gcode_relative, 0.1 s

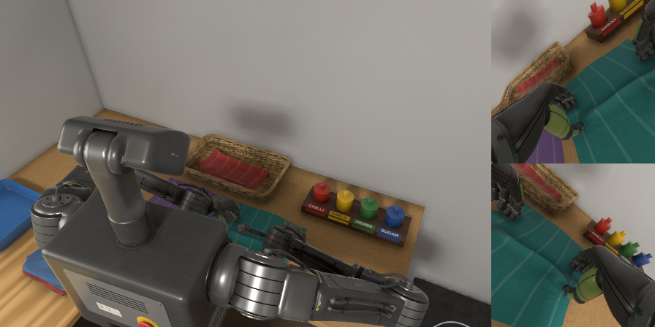R 367 -170 16, 4 5 -100, 100 -7 4, 39, tips 15 21 124, 21 75 126, 4 75 126, -13 76 122, -28 78 109. L 406 18 15, 2 -5 -100, -98 20 -3, 40, tips 15 -21 124, 21 -75 125, 4 -76 126, -13 -76 122, -28 -78 109. Base. Camera -302 -354 971, 69 29 -66, 35 -93 -5

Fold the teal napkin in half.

T1 G91 G1 X1.2 Y-0.7 Z1.0 A0.0 B0.0 C0.0 S39.6
T1 M100 (thumb) 1.0 9.6 -1.0
T1 M100 (index) 0.0 -2.0 0.0
T1 M100 (middle) 0.0 -1.0 0.0
T1 M100 (ring) 0.0 -2.0 0.0
T1 M100 (little) 0.0 -2.0 0.0
T2 G91 G1 X0.6 Y-0.3 Z0.4 A0.0 B0.0 C0.0 S39.4
T2 M100 (thumb) 0.9 -8.5 -1.9
T2 M100 (index) 0.5 2.8 -0.8
T2 M100 (middle) 0.0 0.9 -0.9
T2 M100 (ring) 0.0 2.0 0.0
T2 M100 (little) 0.0 1.0 0.0
